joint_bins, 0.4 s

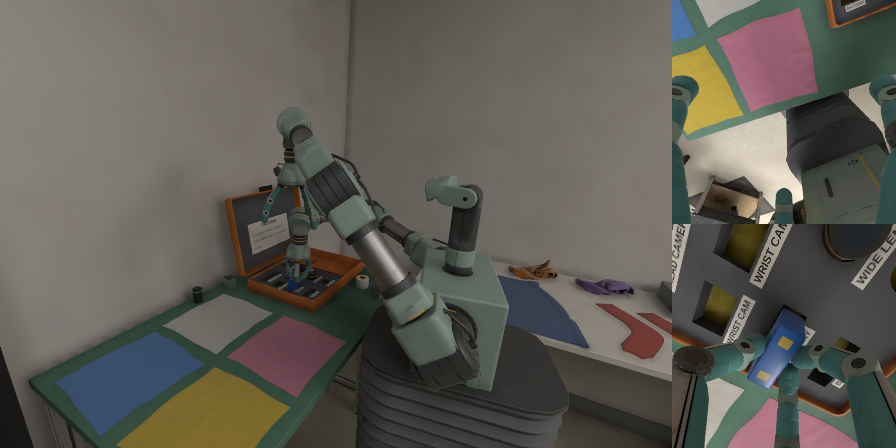R joints 109 38 -105 88 -111 103 27, 563 -235 84, 8 -2 -100, -98 19 -8, 18, tips 0 -25 147, 9 10 143, -9 10 143. L joints 142 0 -109 50 -95 142 -94, 453 -1 396, 0 0 -100, 0 -100 0, 142, tips 0 82 147, 71 -41 147, -71 -41 147. Torso joints 262. Base. Camera 92 736 622, 30 -91 -28, -95 -32 4

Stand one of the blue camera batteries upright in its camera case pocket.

124 129 128 130 126 124 132 6 128 128 128 128 128 128 127 127 129 128 128 128 128 128 128 128 255 128 128 128 128 128 128 128 128 128 128 128 128 128
